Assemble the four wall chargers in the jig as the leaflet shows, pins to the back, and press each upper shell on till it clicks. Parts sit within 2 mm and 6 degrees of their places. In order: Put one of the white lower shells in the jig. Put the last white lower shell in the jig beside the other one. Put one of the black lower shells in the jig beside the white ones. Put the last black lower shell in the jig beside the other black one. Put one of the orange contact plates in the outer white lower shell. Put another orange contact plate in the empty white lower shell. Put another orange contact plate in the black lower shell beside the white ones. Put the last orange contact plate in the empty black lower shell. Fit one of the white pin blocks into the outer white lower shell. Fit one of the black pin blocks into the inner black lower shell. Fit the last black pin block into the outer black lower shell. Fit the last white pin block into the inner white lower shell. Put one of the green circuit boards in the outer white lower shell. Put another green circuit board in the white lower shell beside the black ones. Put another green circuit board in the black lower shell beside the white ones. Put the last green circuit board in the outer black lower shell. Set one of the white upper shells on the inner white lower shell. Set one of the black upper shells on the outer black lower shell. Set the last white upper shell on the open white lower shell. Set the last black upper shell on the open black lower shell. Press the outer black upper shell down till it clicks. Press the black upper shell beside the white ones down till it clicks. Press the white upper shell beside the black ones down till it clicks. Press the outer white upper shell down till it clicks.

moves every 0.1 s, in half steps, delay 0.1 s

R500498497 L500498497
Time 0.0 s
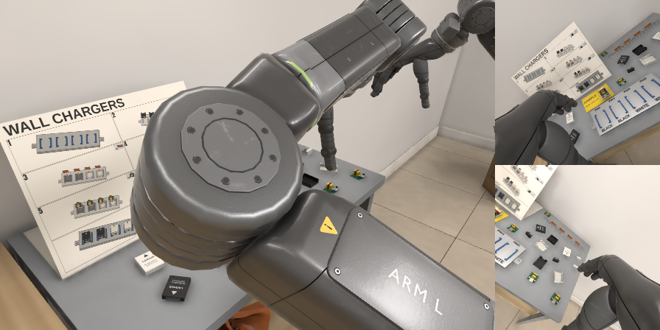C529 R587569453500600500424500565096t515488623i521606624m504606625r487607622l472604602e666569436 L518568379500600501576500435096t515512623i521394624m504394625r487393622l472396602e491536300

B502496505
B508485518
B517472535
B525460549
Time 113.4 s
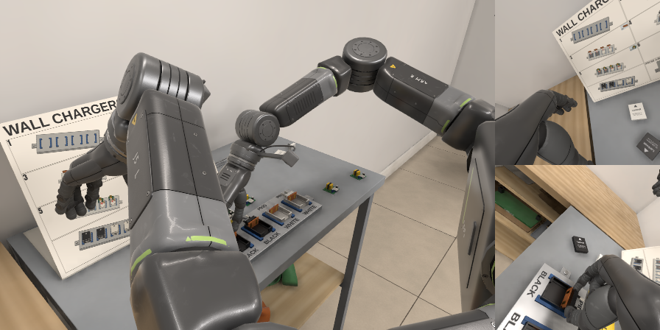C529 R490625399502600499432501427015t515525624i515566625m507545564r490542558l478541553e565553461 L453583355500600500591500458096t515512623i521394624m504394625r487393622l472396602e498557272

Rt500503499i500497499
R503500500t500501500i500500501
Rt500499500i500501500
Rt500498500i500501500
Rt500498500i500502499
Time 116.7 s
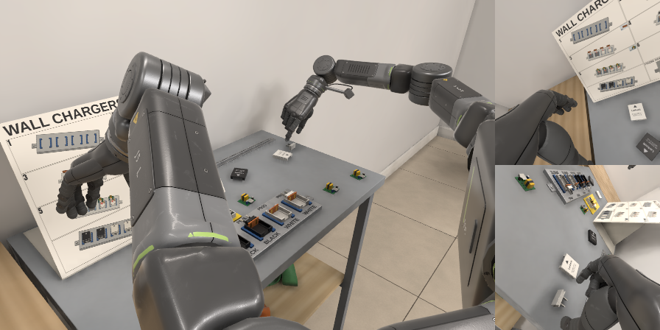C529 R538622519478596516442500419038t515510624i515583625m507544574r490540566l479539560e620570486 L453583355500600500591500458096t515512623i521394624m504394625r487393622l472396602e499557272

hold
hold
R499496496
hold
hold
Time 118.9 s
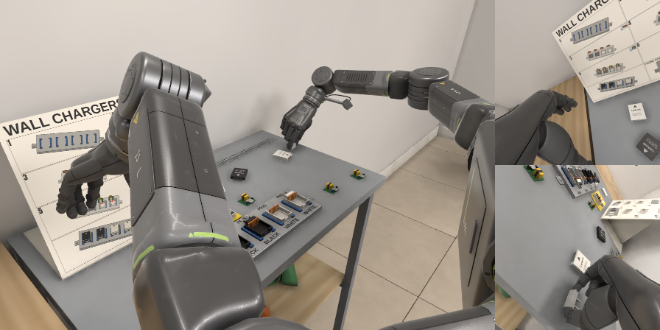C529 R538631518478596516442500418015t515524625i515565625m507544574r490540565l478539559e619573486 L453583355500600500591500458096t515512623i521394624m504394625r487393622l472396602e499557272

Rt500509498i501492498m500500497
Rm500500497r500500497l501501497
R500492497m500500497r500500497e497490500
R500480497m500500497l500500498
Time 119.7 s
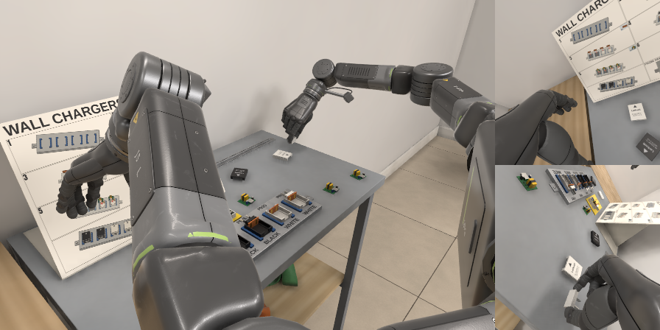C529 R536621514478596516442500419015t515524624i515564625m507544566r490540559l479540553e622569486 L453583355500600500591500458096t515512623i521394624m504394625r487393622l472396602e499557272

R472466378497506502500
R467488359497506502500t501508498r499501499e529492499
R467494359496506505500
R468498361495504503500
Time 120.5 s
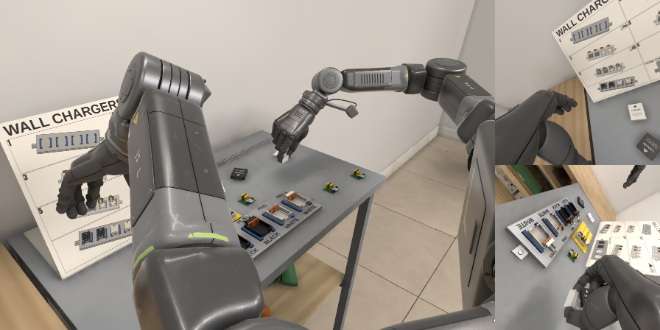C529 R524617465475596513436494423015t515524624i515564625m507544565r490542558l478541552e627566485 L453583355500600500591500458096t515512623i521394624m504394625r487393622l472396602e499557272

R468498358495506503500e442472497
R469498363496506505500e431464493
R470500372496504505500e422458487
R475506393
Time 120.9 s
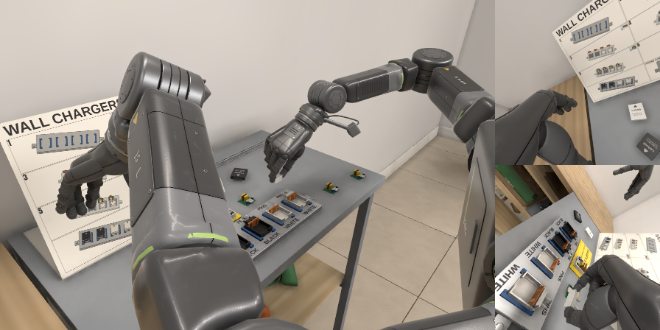C529 R518617439474596512434491426015t515524624i515564625m507544565r490542558l478541552e616561485 L453583355500600500591500458096t515512623i521394624m504394625r487393622l472396602e499557272

R483512424497502502500
R491508460
hold
R502498499
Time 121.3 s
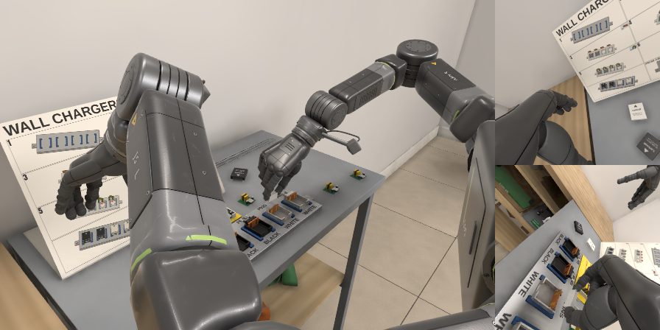C529 R514619425473596511433490426015t515524624i515564625m507544565r490542558l478541552e604556482 L453583355500600500591500458096t515512623i521394624m504394625r487393622l472396602e499557272

hold
hold
R500506500
R500518500497498500500
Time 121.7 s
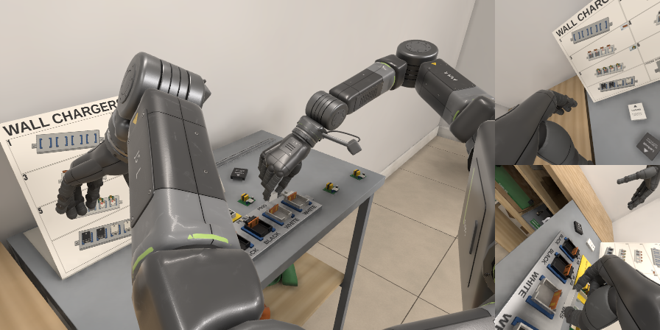C529 R514619425472596511433489427015t515524624i515564625m507544565r490542558l478541552e604556482 L453583355500600500591500458096t515512623i521394624m504394625r487393622l472396602e499557272

R502526499
R503524500
R503516500
R502510499
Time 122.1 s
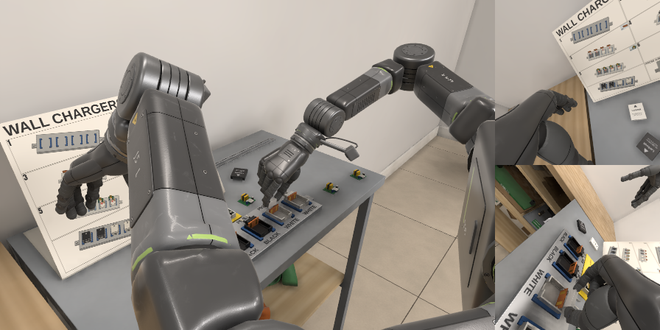C529 R514623425473596510434488426015t515524624i515564625m507544565r490542558l478541552e603558483 L453583355500600500591500458096t515512623i521394624m504394625r487393622l472396602e499557272

R503504500
hold
R503500500505500497500
R500500497514500488500
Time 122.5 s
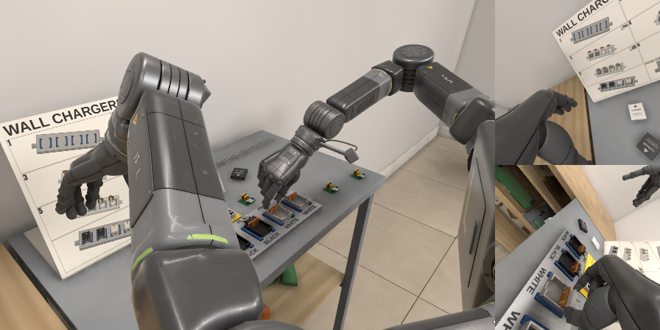C529 R514625426473596510434489426015t515524624i515564625m507544565r490542558l478541552e603559483 L453583355500600500591500458096t515512623i521394624m504394625r487393622l472396602e499557272

R498502494515500487500
hold
R500500497503500498500
hold
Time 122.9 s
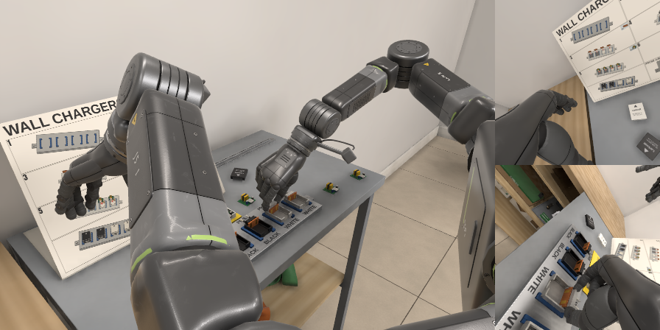C529 R514625425479596517433498426015t515524624i515564625m507544565r490542558l478541552e599556481 L452583355500600500591500458096t515512623i521394624m504394625r487393622l472396602e499557272

hold
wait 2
Rt499508499r500501500
hold
R503500500
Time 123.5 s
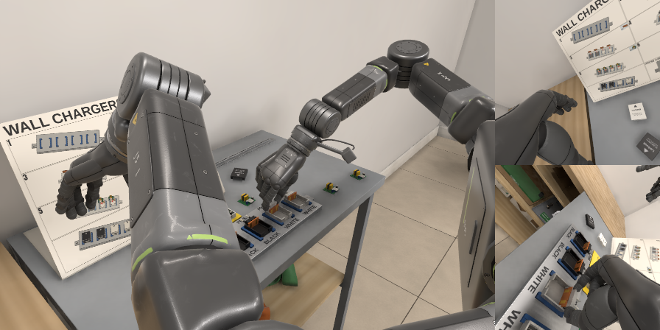C529 R514625425479596517433499426015t514524624i515564625m507544565r490542558l478541552e599556481 L453583355500600500591500458096t515512623i521394624m504394625r487393622l472396602e499557272

hold
hold
hold
Rt501505499i501495499
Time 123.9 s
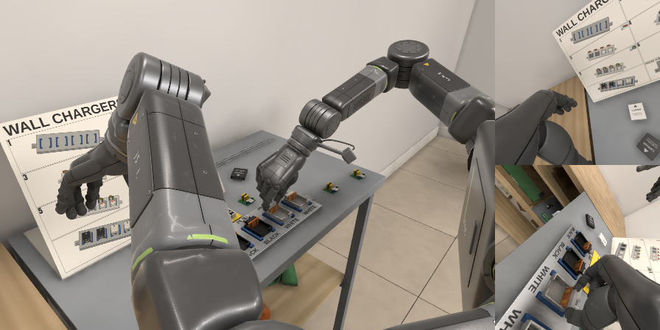C529 R514626425479596517433499426015t514524624i515564625m507544565r490542558l478541552e599556481 L453583355500600500591500458096t515512623i521394624m504394625r487393622l472396602e499557272

R502500499t500502500i500498500
Rt500499500i500501500
Rt500498500i500501500
Rt500498500i500502500
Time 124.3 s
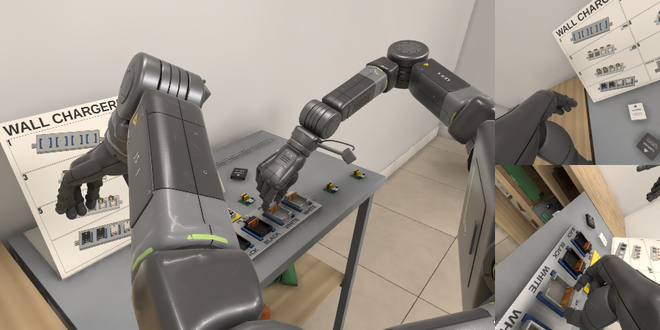C529 R514626425479596517433499426017t514523625i515566626m507544565r490542558l478541552e599556481 L453583355500600500591500458096t515512623i521394624m504394625r487393622l472396602e499557272

R503494500t500498500i500502500
R503480500t500495500i500508500m500500502r500499502l500499501
R505466504t501496500i500508500r500498503l501498503e510482497
R531458522498500497500m499500506r500498504l501498503
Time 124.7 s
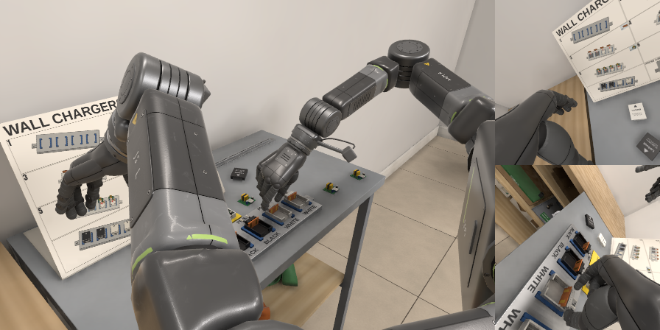C529 R514623426479596517433499426024t514519625i515573626m507544566r490541559l478540554e600555481 L453583355500600500591500458096t515512623i521394624m504394625r487393622l472396602e499557272

R561460548494500492500t501500500m499500506r500498503l500499504
R587472571489500488500m500500506r500499503l500500503
R598488580487498485500r500500502l500501503
R603496584486498483500m500500502r500500502l501500502e621550508
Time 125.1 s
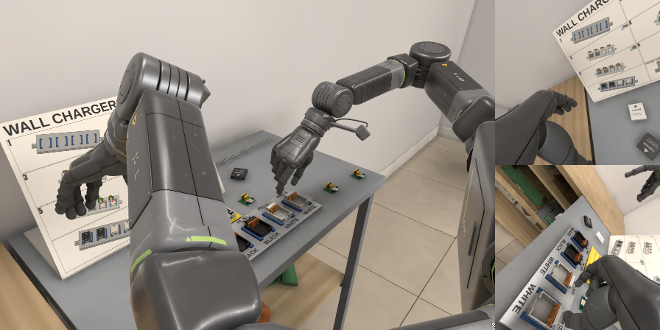C529 R529618437485598511433499426026t515518625i515575626m507544573r490539563l478539558e619560485 L453583355500600501591500458096t515512623i521394624m504394625r487393622l472396602e498557272

R603498584486496480500r500500502e614544498
R602502582487496482500r500500502
R596508577488498484500
R578518562491498487500r500501501
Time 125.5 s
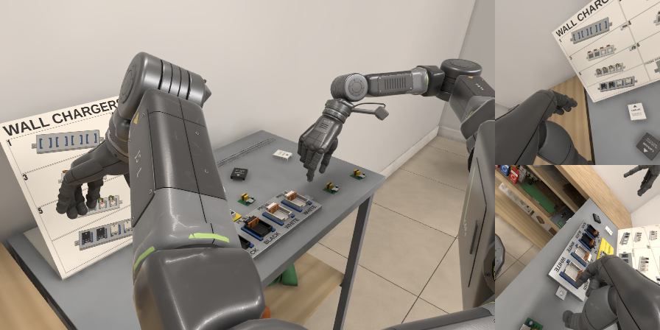C529 R548618452496600502435499424026t515519625i515575626m506544574r490540565l479539559e640569483 L453583355500600500591500458096t515512623i521394624m504394625r487393622l472396602e499557272

R556526544
R529522521498500494500
hold
hold
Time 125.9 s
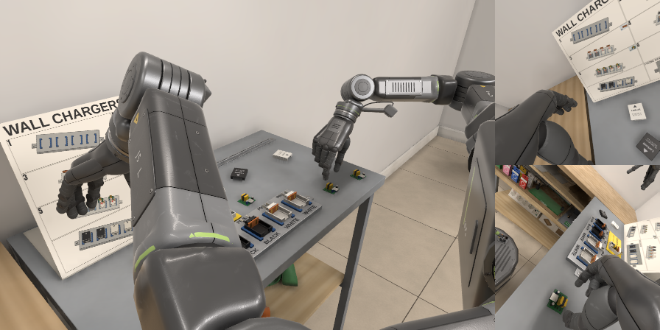C529 R556622458500600499435499424026t515519625i515575626m506544574r490540566l479539559e646573482 L453583355500600500591500458096t515512623i521394624m504394625r487393622l472396602e498557272

hold
hold
R502522499t500506500i500494500
R503542498
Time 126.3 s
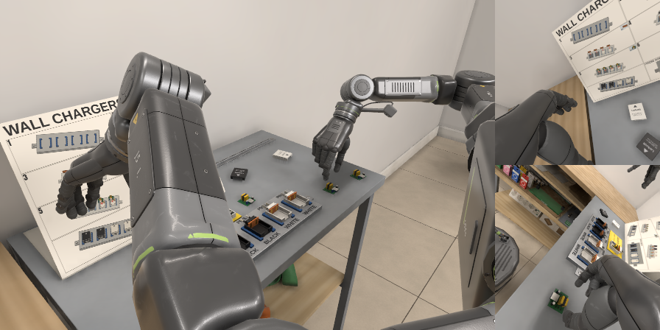C529 R556622458500600500435500424025t515519625i515575626m506544574r490540566l479539559e646573482 L453583355500600500591500458096t515512623i521394624m504394625r487393622l472396602e498557272

R503546498i500494500
R500530497t500505500i500494500
R500514497t500505500i500494500
Rt500505500i500494500
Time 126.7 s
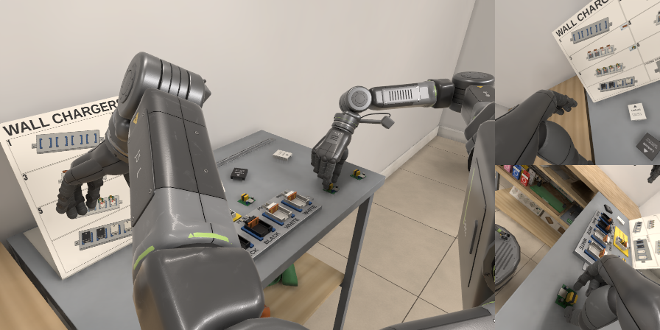C529 R556630458500600500435500424014t515526625i515567626m506544574r490540566l479539559e646573482 L453583355500600500591500458096t515512623i521394624m504394625r487393622l472396602e498557272

R502498499t500505500i500493500
Rt500505500i501493500
Rt500505500i501493500
Rt500505500i501493500
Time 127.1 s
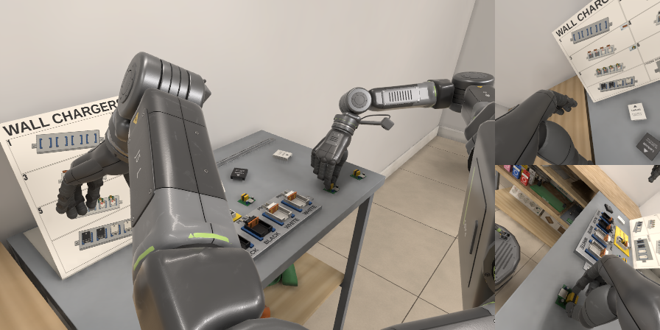C529 R556631458500600500435500424005t515532625i516559626m506544574r490540566l479539559e646574482 L453583355500600500591500458096t515512623i521394624m504394625r487393622l472396602e498557272

Rt500503499i500496499
Rt500507497i501492496m500500498r500500498l500501499
Rt500508497i501492496m500500497r500500497l500500497
Rt501511497i502490497m500500497
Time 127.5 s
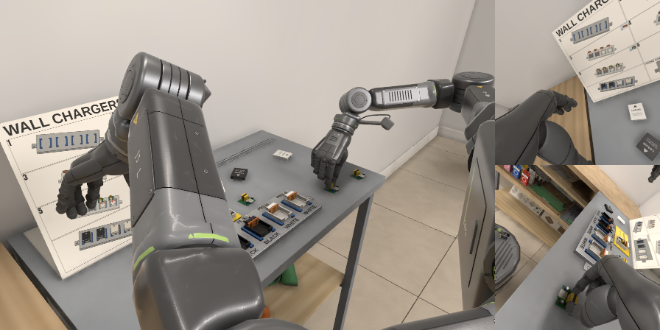C529 R556630458500600500435500424003t515532624i516557626m506544573r490540565l479539559e646574482 L453583355500600500591500458096t515512623i521394624m504394625r487393622l472396602e498557272

Rt501510498m500500497r500500497l501500497
Rm500500497r500500497
hold
Rm500500497r500500497l500501498
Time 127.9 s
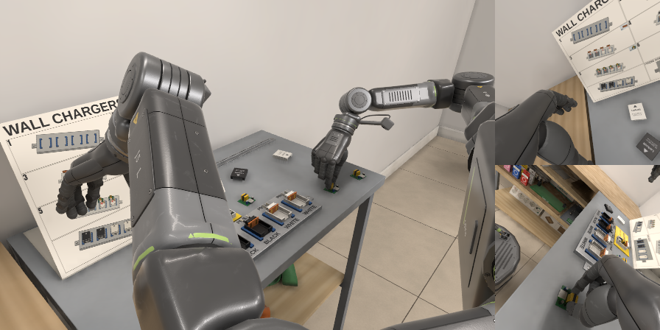C529 R556631458500600500435500424002t515533625i516557626m506544569r490540561l479539555e646574482 L453583355500600500591500458096t515512623i521394624m504394625r487393622l472396602e498557272

R502494499
R502480499t502509498m500500497r500501498l500501498
R497460495
R483436483501502504500
R465430464497502507500m500500499r500501499l500501499
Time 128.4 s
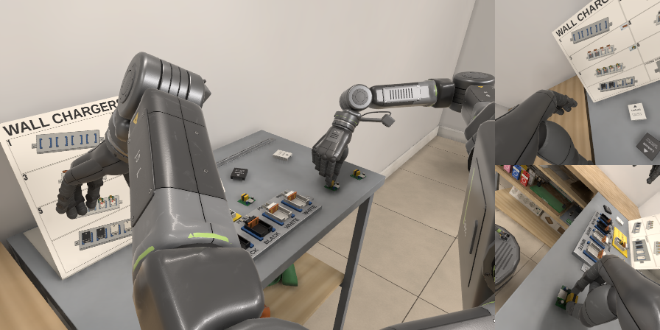C529 R556627458500600500435500424003t515533625i516557626m506544566r490541559l479540553e646573482 L453583355500600500591500458096t515512623i521394624m504394625r487393622l472396602e498557272

R440442442496504512500e455470512
R424468427495506513500e435462512
R416488420496506512500e422460511
R422502425496506512500e421468509
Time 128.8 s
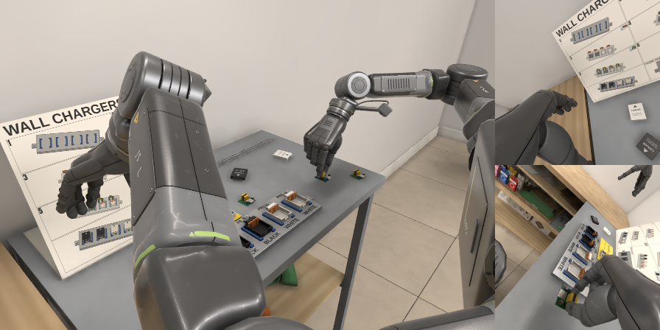C529 R545617449493600498433494426003t515533625i516557626m506544565r490542558l479541552e638568484 L453583355500600500591500458096t515512623i521394624m504394625r487393622l472396602e499556272

R436508440497506510500e430478505
R456508455497504507500e450480501
R480506475
R494502492500500503500
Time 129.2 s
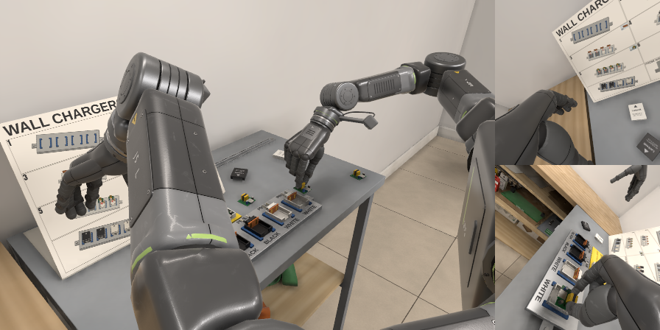C529 R531618436488599496431489429003t515533625i516557626m506544565r490542558l479541552e623562485 L453583355500600500591500458096t515512623i521394624m504394625r487393622l472396602e498557272

hold
hold
R499508498501502502500
R498516497503504500500
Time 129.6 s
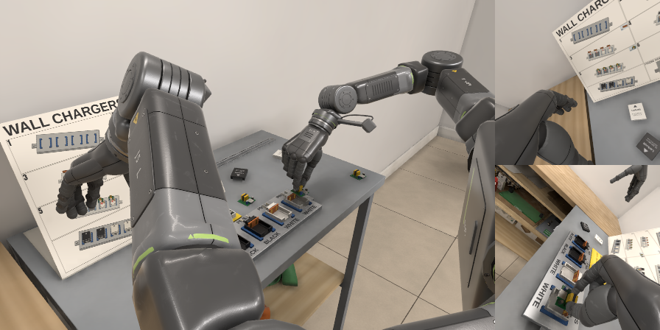C529 R531619436487599496431488429003t515533625i516557626m506544565r490542558l479541552e623562485 L453583355500600500591500458096t515512623i521394624m504394625r487393622l472396602e499557272

R499522496
R500518500
R500514500
R500508500
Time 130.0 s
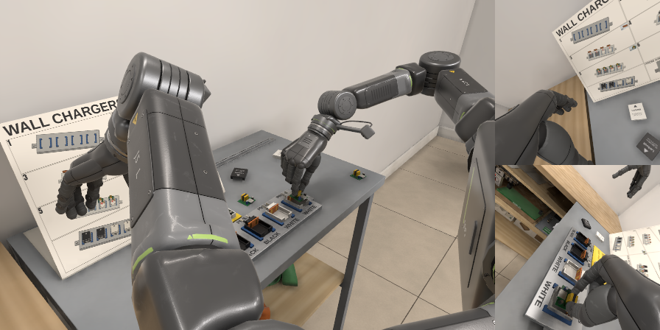C529 R530622435487599497430489430003t515533625i516557626m506544565r490542558l479541552e622563485 L453583355500600500591500458096t515512623i521394624m504394625r487393622l472396602e498557272

R504504499
R507502500500500497500
R503504498502500489500
R498506497503500480500
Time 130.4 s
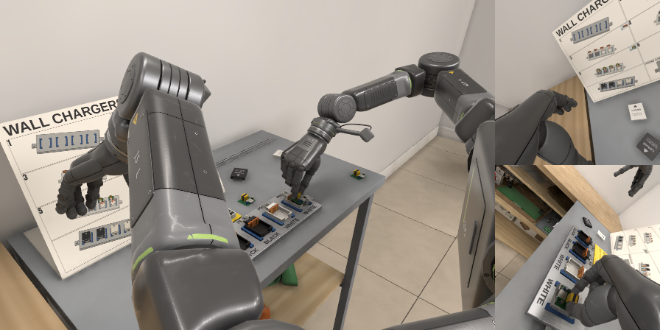C529 R531624436488599498430490430003t515533625i516557626m506544565r490542558l479541552e621563485 L453583355500600500591500458096t515512623i521394624m504394625r487393622l472396602e498557272

R493506497502500479500
R493504497501500484500
hold
Rt503510497i501491497r499501499
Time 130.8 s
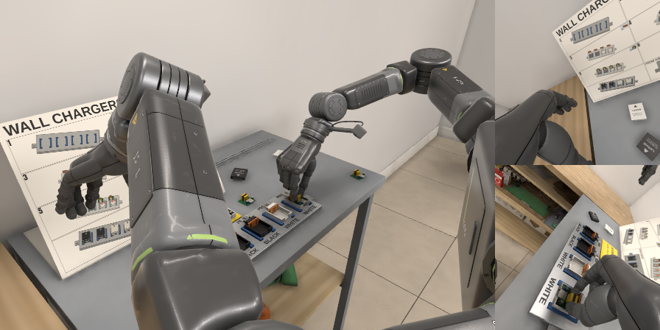C529 R530625435500600499429499429003t515533625i516557626m506544565r490542558l479541552e615561485 L453583355500600500591500458096t515512623i521394624m504394625r487393622l472396602e498557272

hold
hold
hold
hold
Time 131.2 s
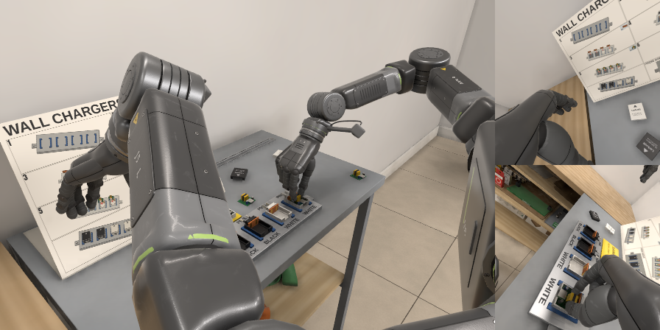C529 R530625435500600499429499429003t516533625i516557626m506544565r490542557l478541552e615561485 L453583355500600500591500458096t515512623i521394624m504394625r487393622l472396602e499557272

R502500499t500505499i500495499
R502502499t500501500i500500501
Rt500499500i500501500
Rt500498500i500501499
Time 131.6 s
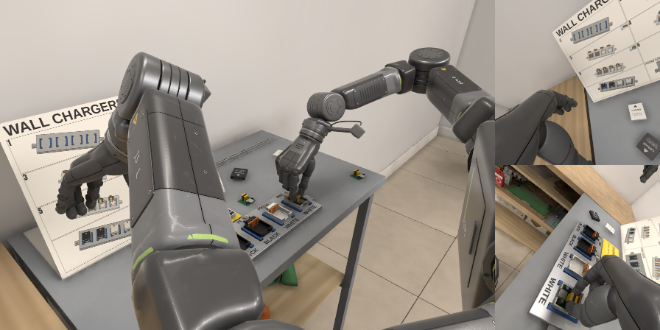C529 R530626435500600499429499429003t516532625i516558627m506544565r490542557l478541552e615561485 L453583355500600500591500458096t515512623i521394624m504394625r487393622l472396602e498557272

R502498499t501497500i500503499
R503494500t501497500i500505499
R503482500t500491500i499515498m500500504r500500502l500499502
R508468504t500484499i499520497m500500502r500500504l500500503
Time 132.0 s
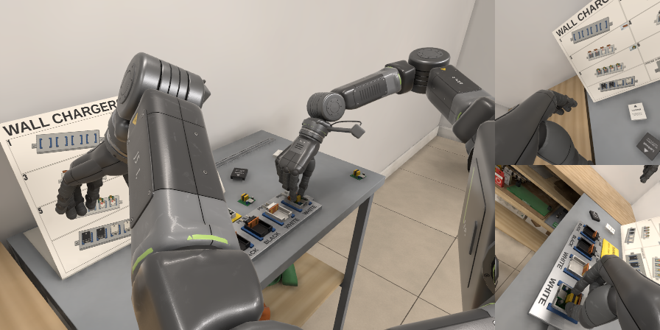C529 R530625435500600499429499429006t516530625i516560626m506544565r490542557l478541552e615561485 L453583355500600500591500458096t515512623i521394624m504394625r487393622l472396602e498557272

R537458528500502500500t499485499i499516499m500499507l500499503
R573458558t499494499i499506500m500500506r500500504e598518499
R603472586500504500500t500501500i500500501r500497504l501498504e633542494
R617486596500506500500t500503501i500498501r500498504
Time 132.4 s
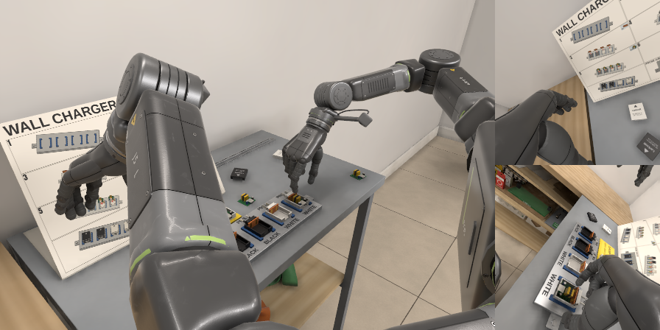C529 R536619441500600499428500430029t515516624i515577625m506543572r490542561l478540555e625562485 L452583355500600500591500458096t515512623i521394624m504394625r487393622l472396602e498557272

R622496602502508499500m500500501r500499503
R622498602502508499500l500500502
R621502601502506499500
R617506596502506499500e592572447
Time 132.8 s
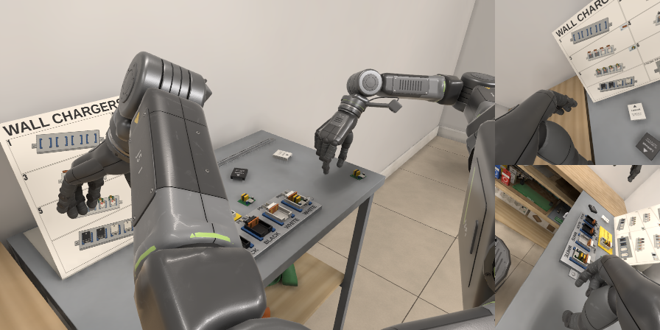C529 R559617460499600499425499434026t515519625i515575626m506544574r490540566l479539559e652576480 L453583355500600500591500458096t515512623i521394624m504394625r487393622l472396602e499557272

R597518578e566556455
R568526555e541538468
R536524531
R514510512
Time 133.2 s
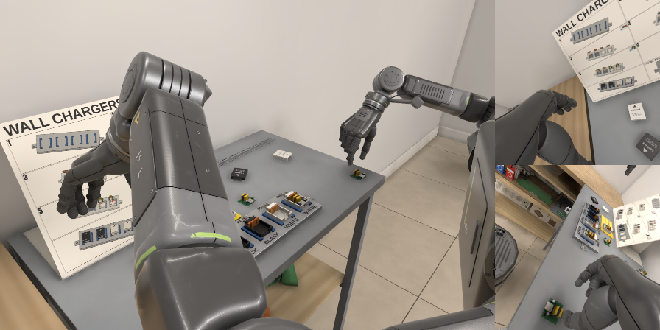C529 R579621476499600500423499436026t515519625i515575626m506544574r490540566l478539560e667588470 L453583355500600500591500458096t515512623i521394624m504394625r487393622l472396602e498557272

hold
hold
hold
hold
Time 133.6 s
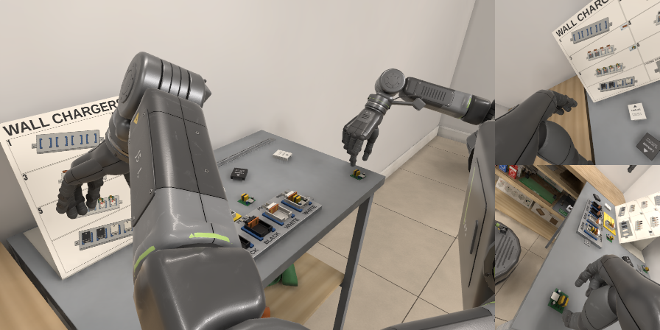C529 R579622477500600500424500436026t515519625i515575626m506544574r490540566l478539560e667588470 L453583355500600500591500458096t515512623i521394624m504394625r487393622l472396602e498557272

hold
R499498498
R499498498500502500500
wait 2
R500520497t500504500i500497500
R500540497t500506500i500494500
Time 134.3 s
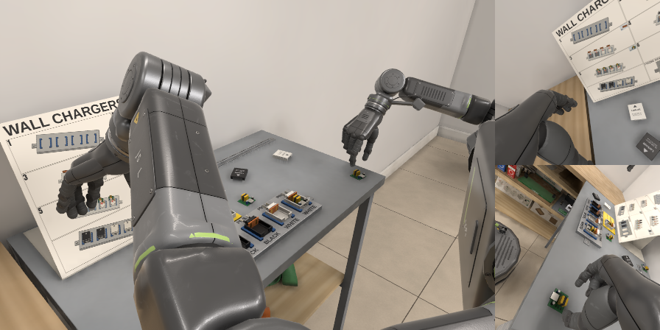C529 R579622477500600500423500436026t515519625i515575626m506544574r490540566l478539560e667588470 L453583355500600500591500458096t515512623i521394624m504394625r487393622l472396602e498557272

R502544496
R500532497t500506500i500494500
R500516497t500505500i500494500
Rt500505500i500494500
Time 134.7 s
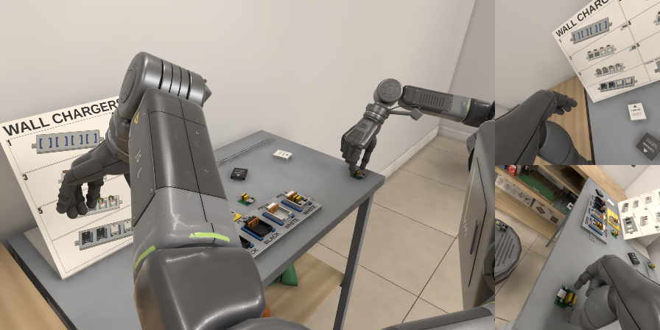C529 R579630477500600500423500436017t515525625i515569626m506544574r490540566l478539560e668588469 L453583355500600500591500458096t515512623i521394624m504394625r487393622l472396602e498557272

Rt499506500i500494500
Rt499505500i500494500
Rt500506500i501494500
Rt500506500i501494500
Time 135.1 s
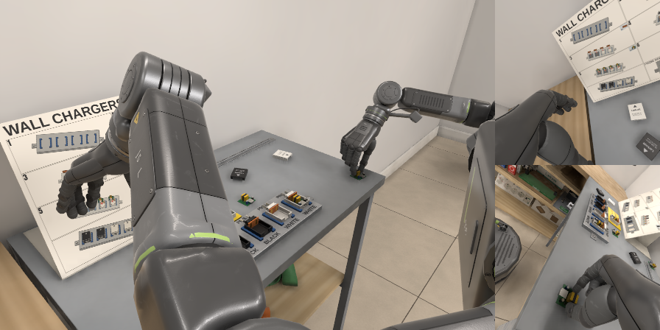C529 R579631477500600500423500436005t515532625i515561626m506544574r490540566l478539560e668588469 L453583355500600500591500458096t515512623i521394624m504394625r487393622l472396602e498557272

hold
Rt500505498i500494498l501500499
Rt501508497i501491497m500500497r500500497l501500497
hold
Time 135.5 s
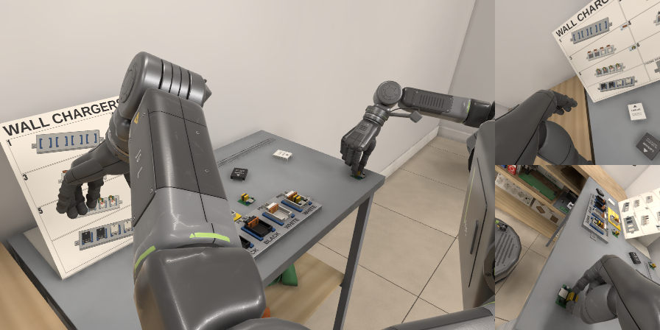C529 R579630477500600500423500436002t515534625i516559626m506544574r490540566l478539559e668588469 L453583355500600500591500458096t515512623i521394624m504394625r487393622l472396602e498557272

Rt501511497i502490497m500500497r500500497l501500497
Rm500500497r500500497l501501497
Rm500500497
Rm500500497r500500497l500500498
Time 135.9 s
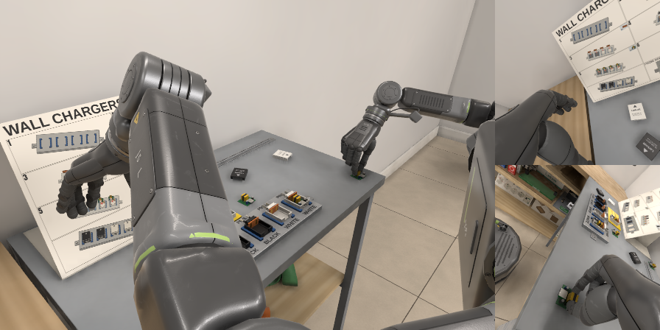C529 R579630477500600500423500436002t515534625i516558626m506544570r490540562l479539556e668588469 L453583355500600500591500458096t515512623i521394624m504394625r487393622l472396602e498557272

R500494500i501490497m500500497r500501497l500501498
R500480500
R495460493m500500497
R477434477501498502500
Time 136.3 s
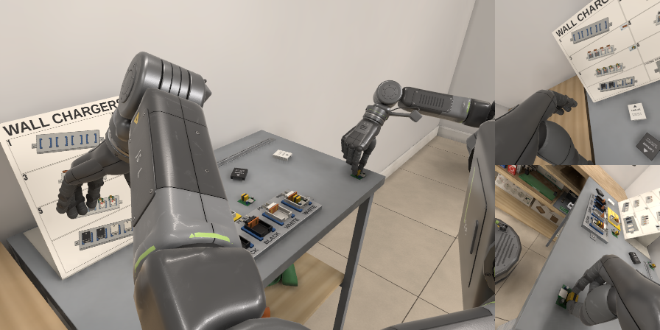C529 R579629477500600500423500436002t515534625i516559626m507544567r490541559l479541553e668588469 L453583355500600500591500458096t515512623i521394624m504394625r487393622l472396602e498557272

R453426455500496503500r500501499
R424442431499496506500
R407470414499494506500
R398490405497494507500
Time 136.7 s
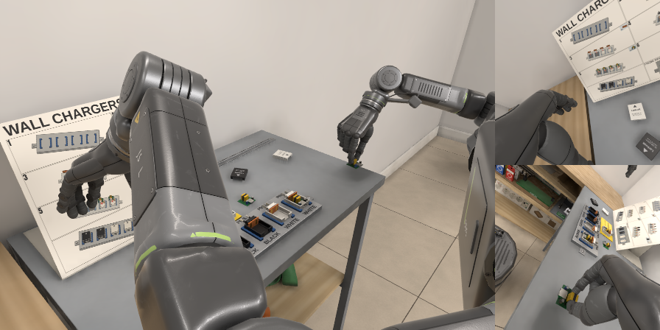C529 R569617468497600500424498435002t515534625i516559626m507544565r490542558l479541553e659581476 L453583355500600500591500458096t515512623i521394624m504394625r487393622l472396602e498557272

R396496402497494507500
R397500404499494508500e402440538
R396498402497492510500e389432530 Le500498497
R396498405497492510500e380432521
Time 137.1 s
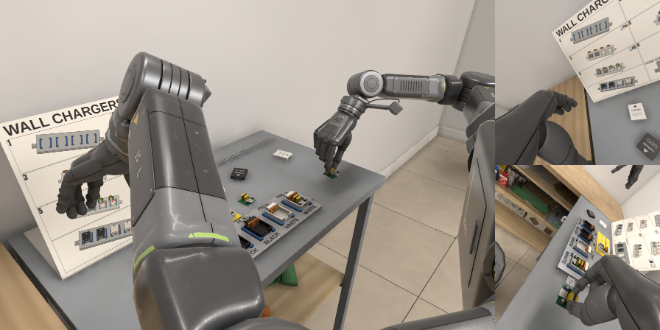C529 R551616452495600499427495432002t515534625i516559626m507544565r490542558l479541553e645572482 L453583355500600500591500458096t515512623i521394624m504394625r487393622l472396602e499557272

R396498405497494510500e368438510
R396502405499496508500e366448502
R405500411499496508500e373454490
R425506428e394468485
